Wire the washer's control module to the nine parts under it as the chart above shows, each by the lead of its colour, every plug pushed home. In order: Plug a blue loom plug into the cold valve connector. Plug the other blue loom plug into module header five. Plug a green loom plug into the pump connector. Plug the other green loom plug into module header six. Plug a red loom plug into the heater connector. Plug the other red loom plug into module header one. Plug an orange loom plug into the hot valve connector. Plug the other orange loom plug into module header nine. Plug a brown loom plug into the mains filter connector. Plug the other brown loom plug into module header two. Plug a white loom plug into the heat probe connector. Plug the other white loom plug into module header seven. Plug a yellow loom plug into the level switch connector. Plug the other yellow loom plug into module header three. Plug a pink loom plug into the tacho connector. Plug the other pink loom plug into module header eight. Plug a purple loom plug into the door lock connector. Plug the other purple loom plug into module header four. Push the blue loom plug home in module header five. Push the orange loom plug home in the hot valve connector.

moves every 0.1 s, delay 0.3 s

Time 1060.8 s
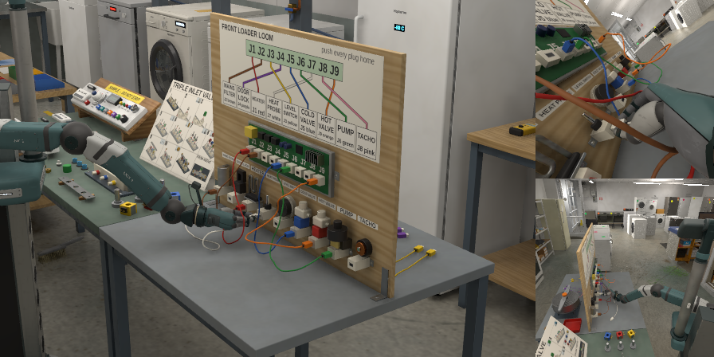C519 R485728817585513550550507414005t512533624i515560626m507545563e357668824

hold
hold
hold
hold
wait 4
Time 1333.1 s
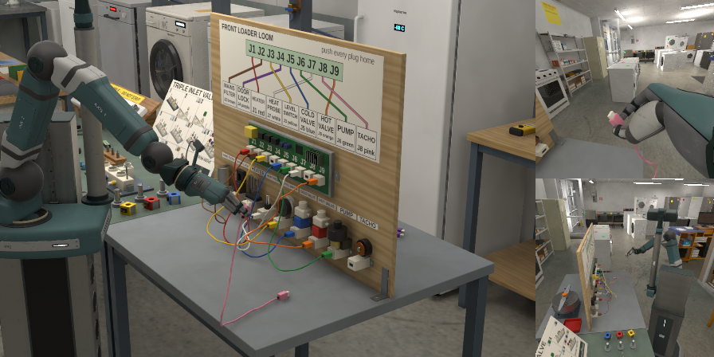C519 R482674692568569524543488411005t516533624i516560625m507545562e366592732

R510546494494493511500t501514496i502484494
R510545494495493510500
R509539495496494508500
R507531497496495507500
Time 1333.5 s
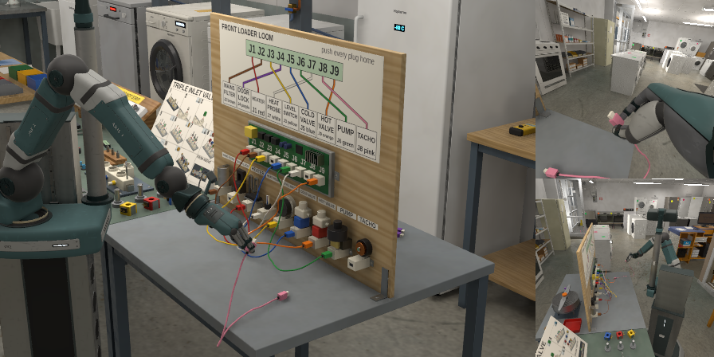C519 R486698687550584522555489417005t516533624i516560625m507545562e379599726

R503517498498497504500
R500505499
hold
hold
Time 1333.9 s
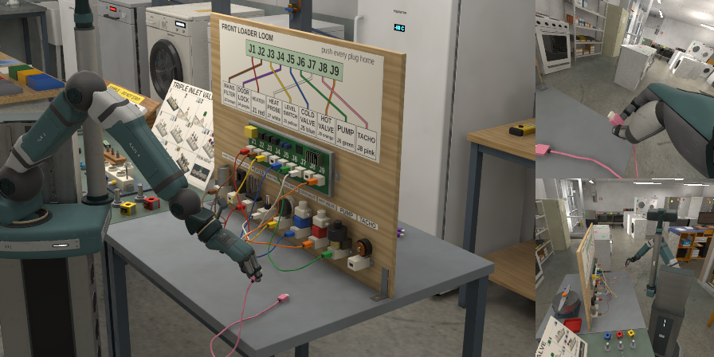C519 R489714685537591520563491423005t516532624i516560625m507545562e390608721

hold
hold
hold
hold
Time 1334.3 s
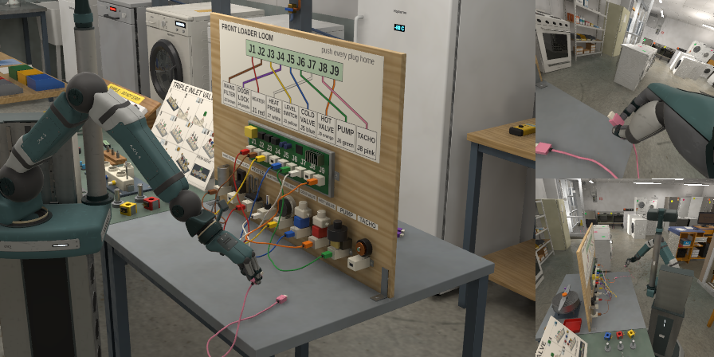C519 R489714685537591520563491423005t516532624i516560625m507545562e391609720

hold
R505511498498497503500t501513497i502486495
R510522497496494506500t501510497i502489496
R513529496495492508500t500509498i501492497
R513530495495491508500t500507498i501493498
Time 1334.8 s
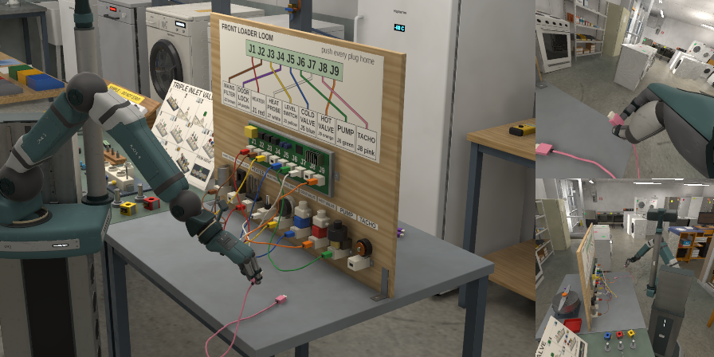C519 R489714685537591520563491423005t516532624i516560625m507545562e391609720

R512530495495491508500i501495498m500500501
R512531495495491508500t500506499i501495499
R513531495495491508500i501496499m500500502
R512529496496492506500t500505499m500500502
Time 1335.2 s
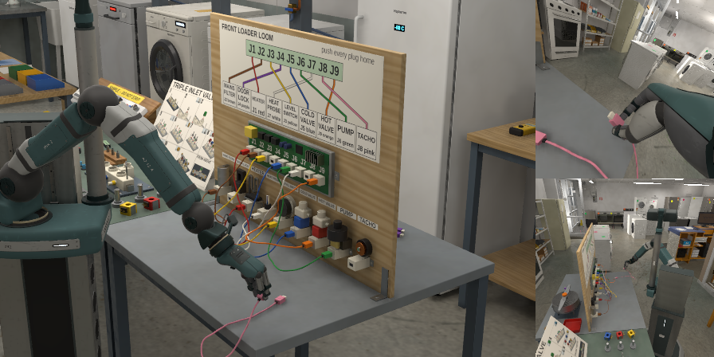C519 R493724684527595518571493429006t516532625i516560625m507545562e398618717

R510522498501500501500m500499503
R507514500506509496500
R505507502510515492500m500500502
R504503503512517489500t500504499i500496499
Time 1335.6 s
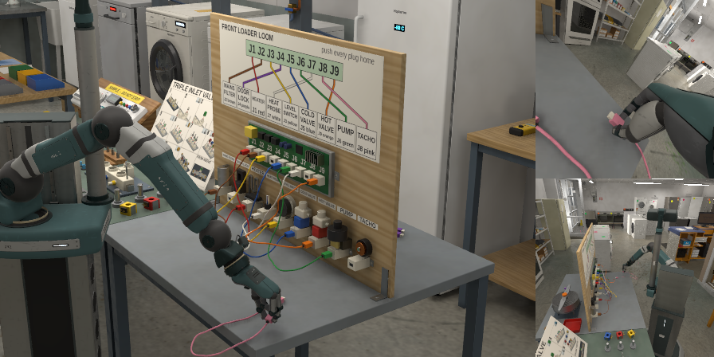C519 R498739681511598513581498441006t515532625i516561625m507545564e406630715

R503501504512517487500m500500501
R503501505512517486500m500500501
R504502506512515484500
R504503506511514483500
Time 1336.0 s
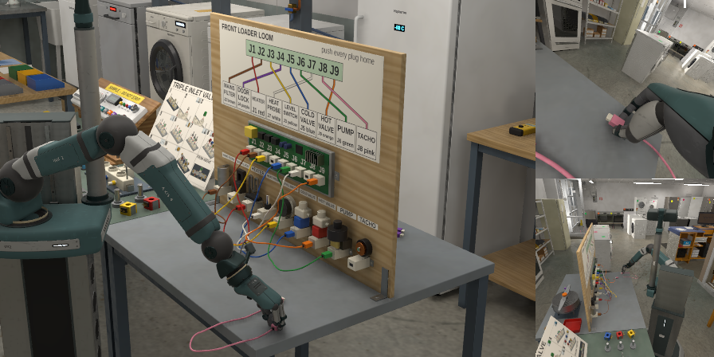C519 R502743682525594522568500427006t515532625i516561625m507544566e408633714

R504503506511512481500
R505503507510511480500
R506504508510509479500
R506505508510508479500
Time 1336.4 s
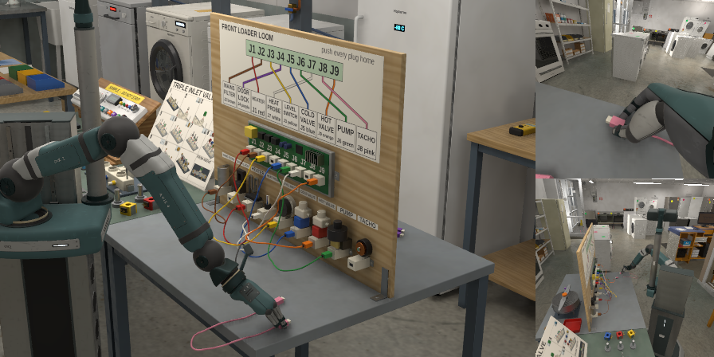C519 R505743685552581529549500413006t515532625i515561625m507544567e409635715

R506505507509506479500
R505504506507504481500
R503503504504502489500
hold
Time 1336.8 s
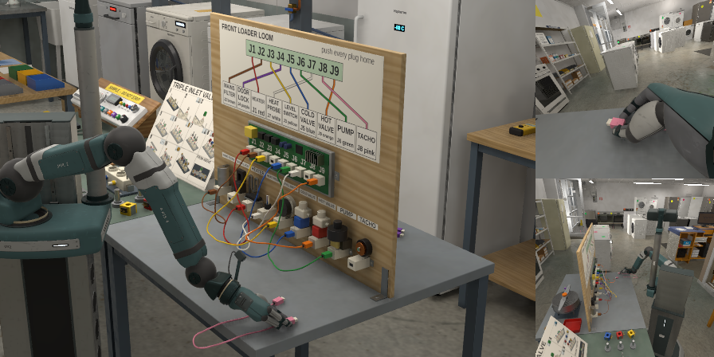C519 R508744687575560530537500407006t515532625i515561625m507544567e413642715

R500500500500500499500
R500500500
hold
hold
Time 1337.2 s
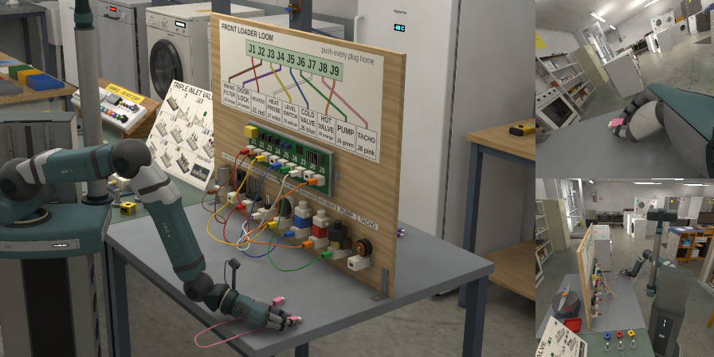C519 R510744690587539530532500405006t515532625i515561625m507544567e415649715

hold
R501493501t501508498i501492498m500500501
R503485502t502514496i502487496m500500499
R506478508501499499500t502516495i503485495m500500498
R510475516502498497500t502517495i503484495m500500497
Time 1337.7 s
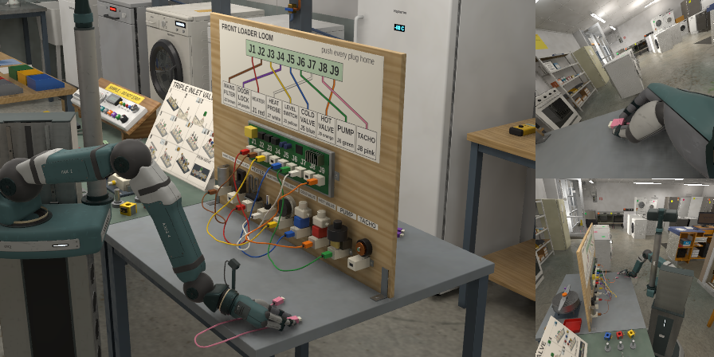C519 R510744690587539530532500405006t515532625i515561625m507544567e415649715

R513477523503497495500m500500497
R515481528504497494500m500501498
R518486531504496494500i502484494m500501498
R520489531504496495500
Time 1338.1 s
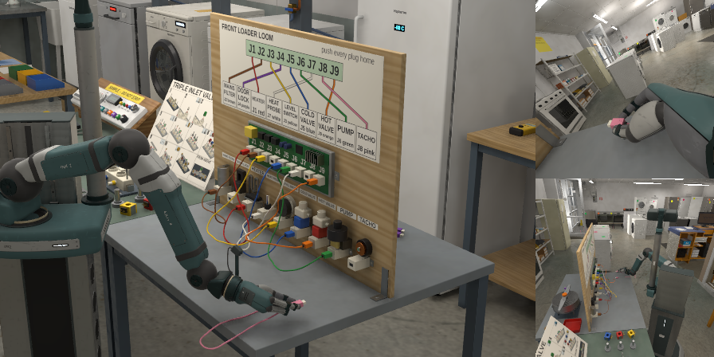C519 R513734694588536532534501406004t515533625i516561625m507544565e414643718

R523493530503495497500
R525497529501495498500
R526500528500495499500
R527500527500495500500
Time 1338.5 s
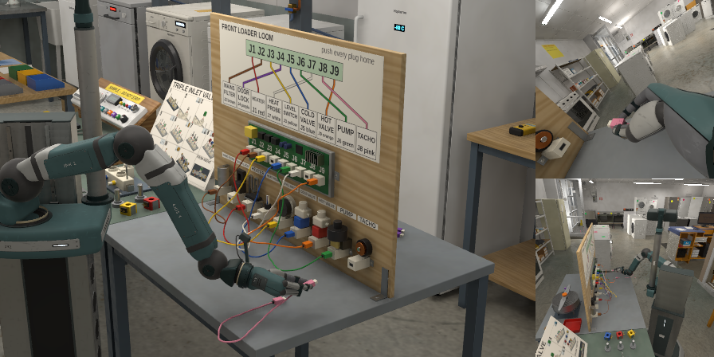C519 R522728707588527540540503408005t515533625i516560625m507545563e416643724

R528500526500495500500
R526500523500496500500
R520500517500497500500
R513500510500498500500
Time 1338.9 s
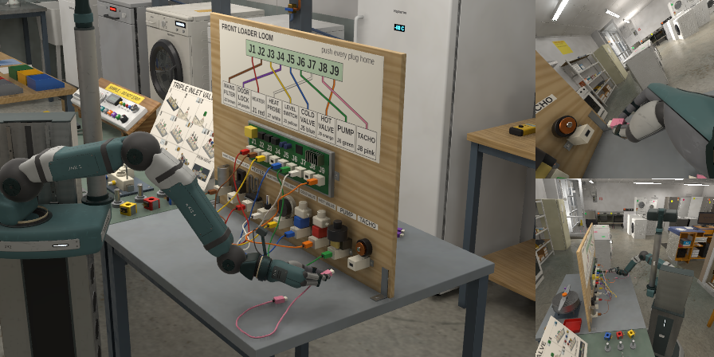C519 R534728719585526546547503412005t515533625i516560625m507545563e419648730

R506500505
hold
hold
hold
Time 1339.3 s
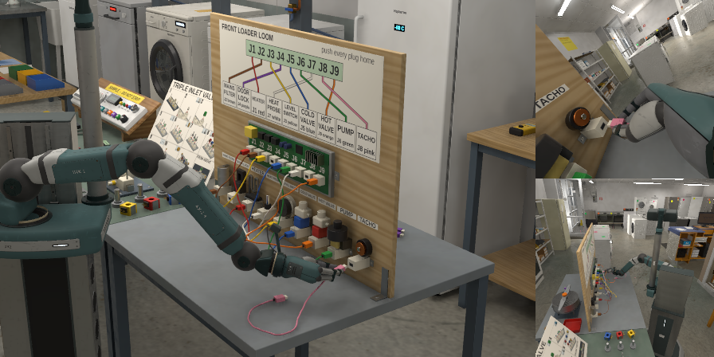C519 R542728726583526549550503414005t515533625i516560625m507545563e421655733

hold
hold
hold
hold
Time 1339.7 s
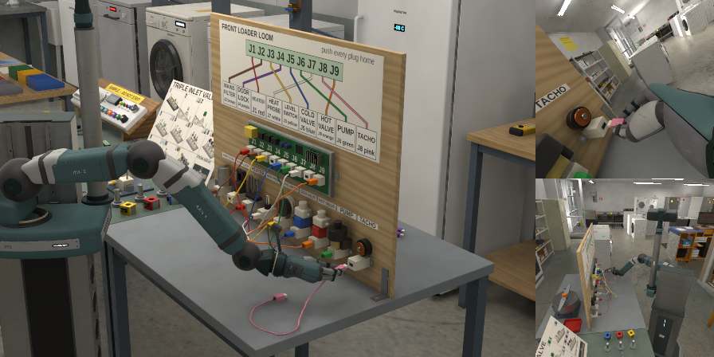C519 R542728726583526549550503414005t515533625i516560625m507545563e421655733

hold
hold
hold
hold
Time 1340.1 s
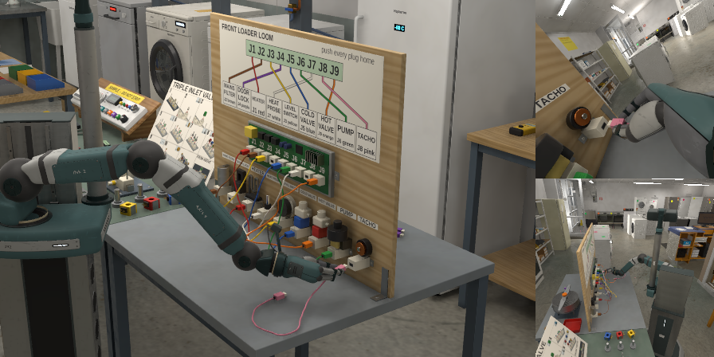C519 R542728726583526549550503414005t515533625i516560625m507545563e421655733

hold
hold
hold
hold
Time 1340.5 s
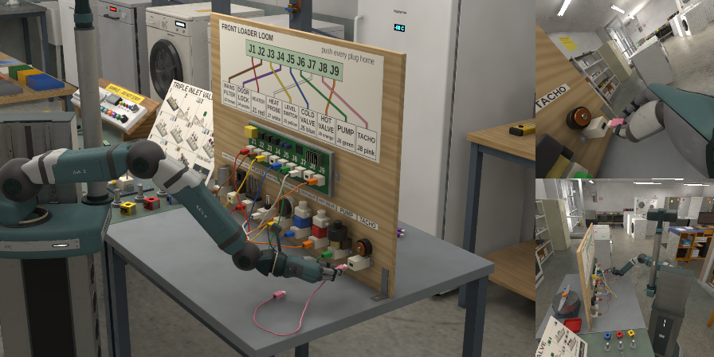C519 R542728726583526549550503414005t515533625i516560625m507545563e421655733

hold
hold
Rt503516494
hold
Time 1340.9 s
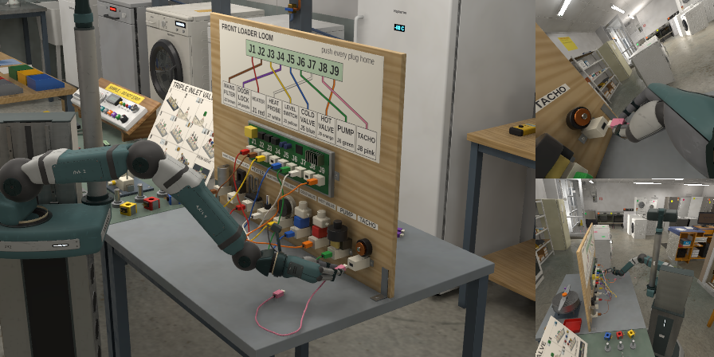C519 R542728726583526549550503414005t515533625i516560625m507545563e421655733

hold
hold
hold
hold
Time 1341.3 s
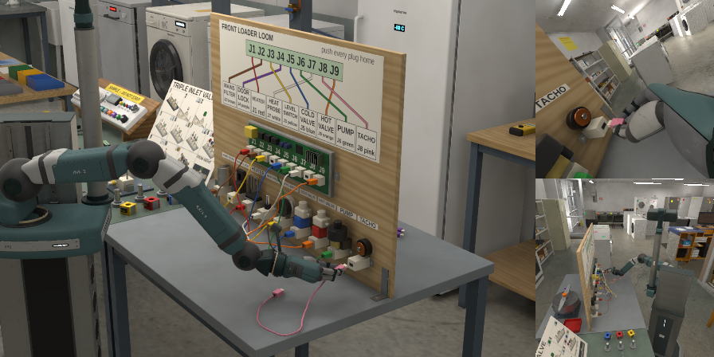C519 R542728726583526549550503414005t516533624i516560625m507545563e421655733

hold
hold
hold
hold
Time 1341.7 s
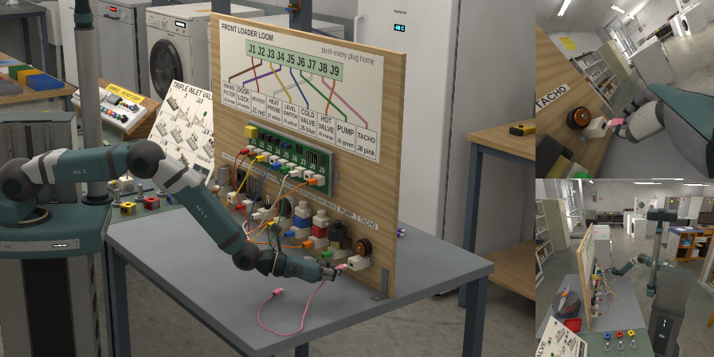C519 R542728726583526549550503414005t516533624i516560625m507545563e421655733

hold
R502498501495499505500
R503498501491497509500
R502498501493498507500
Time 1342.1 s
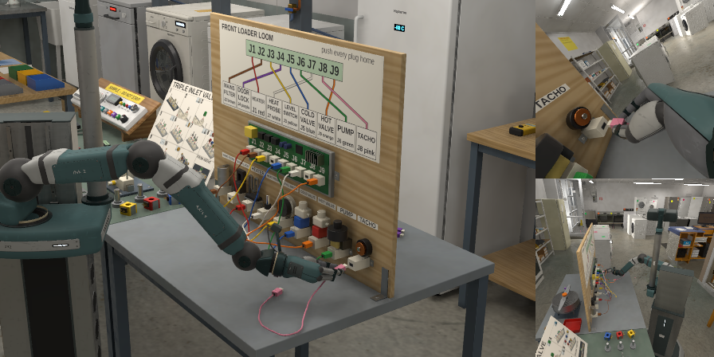C519 R542728726583526549550503414005t516533624i516560625m507545563e421655733

hold
hold
hold
hold
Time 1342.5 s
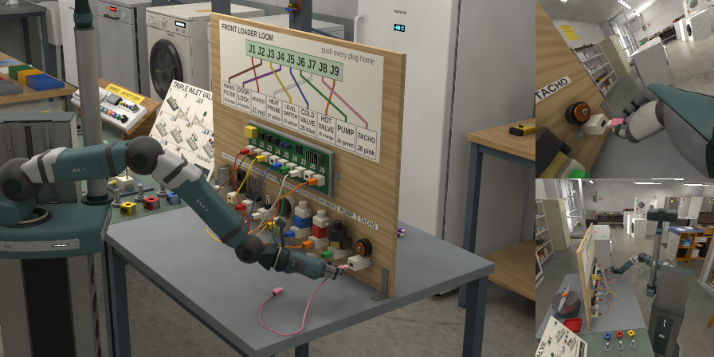C519 R543728726579538549552500415005t516533624i516560625m507545563e420652733

hold
R502499501499500500500
R504499502499499501500
R505500503
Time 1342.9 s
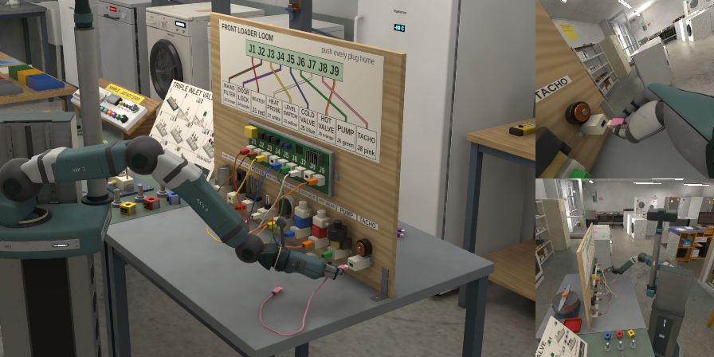C519 R543728726579538549552500415005t516533624i516560625m507545563e420652733

R504500503
R504500503
R504499503501500499500
R503499502505501494500
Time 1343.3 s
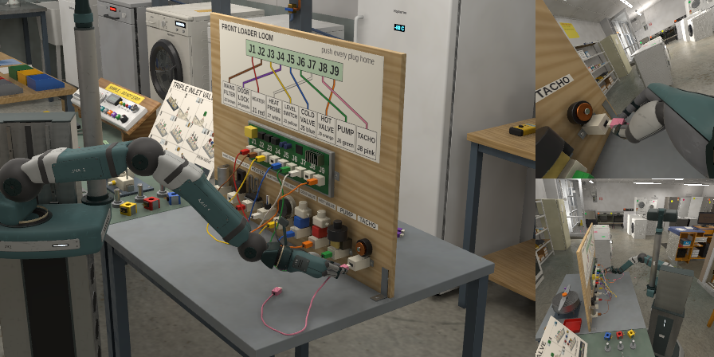C519 R544728727578539549553500415005t516533624i516560625m507545563e421653734

R501498502509502488500
R500500502511502486500
R501501502510502486500
R501501502506501491500t501516495
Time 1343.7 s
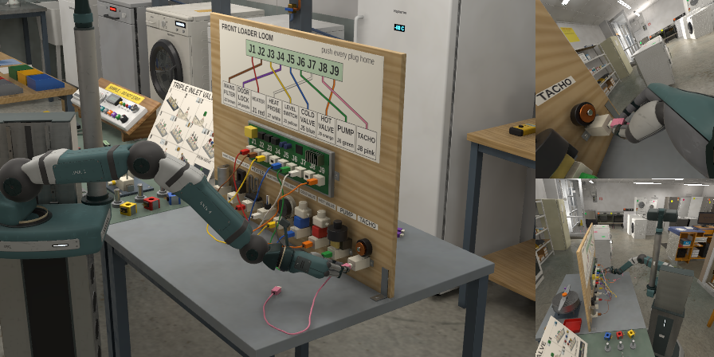C519 R546728728581532550552501415005t516533624i516560625m507545563e421656734

hold
R501499501501500499500
R501499501
hold
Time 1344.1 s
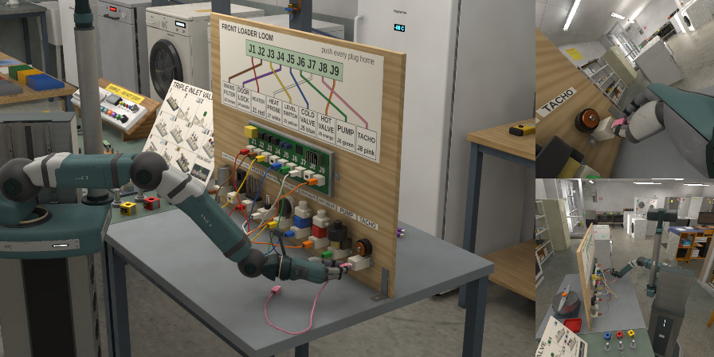C519 R546728729585513551551503414005t516533624i516560625m507545563e422663734

hold
hold
hold
hold
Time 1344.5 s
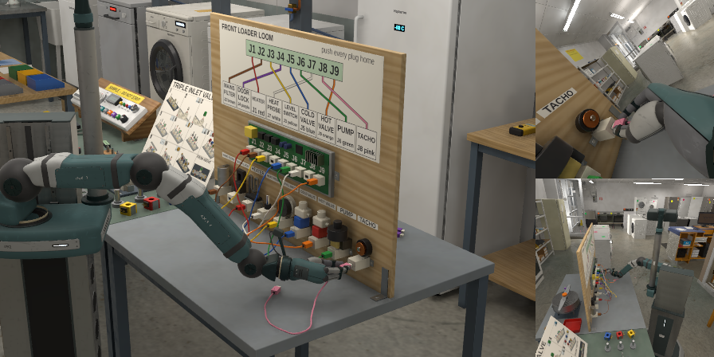C519 R546728729585512551551503414005t515533624i516560625m507545563e422663734

hold
hold
R501499500
hold
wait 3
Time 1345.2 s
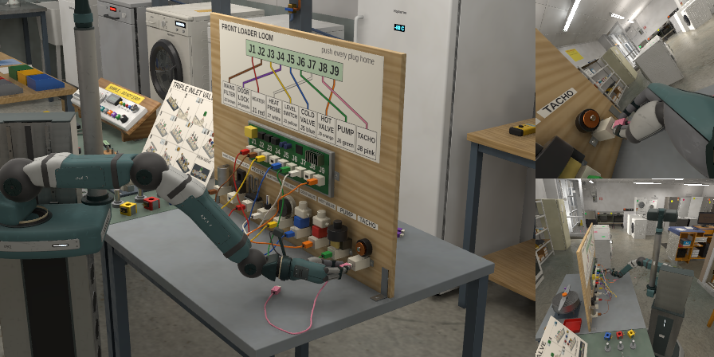C519 R546728729585512551551503414005t515533624i516560625m507545563e422663734

hold
Rt502518494i502484494
R500499500501500500500t503519494i503483494
hold
R501498500501500501500
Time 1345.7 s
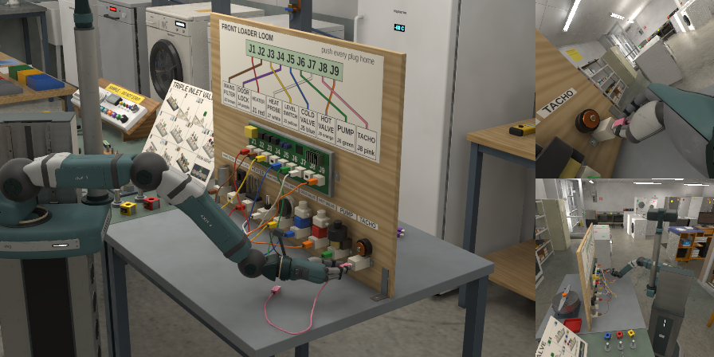C519 R546728729585512551551503414005t514533624i516560625m507545563e422663734

hold
R501498501500500500500i501482493
R502499501
hold
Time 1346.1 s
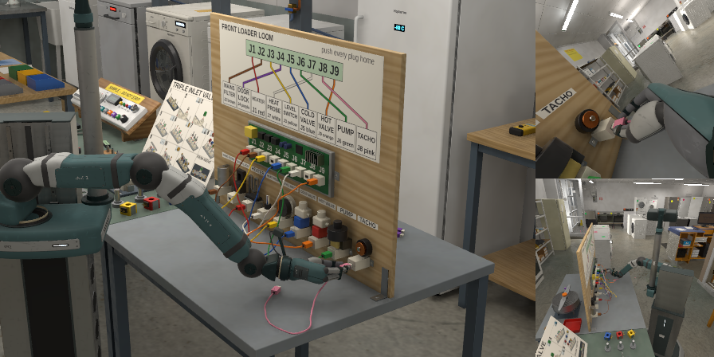C519 R546727729585512551551504414004t514534624i517560626m507545563e422663734

hold
hold
hold
R501499501
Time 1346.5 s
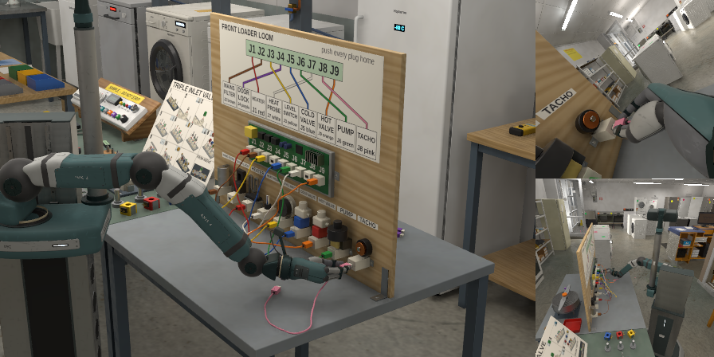C519 R546727729585513551551504414004t514533624i515560625m507545563e422663734

hold
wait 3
R501499501
Rt503524491i504477491
R502499502t503525490i504476490
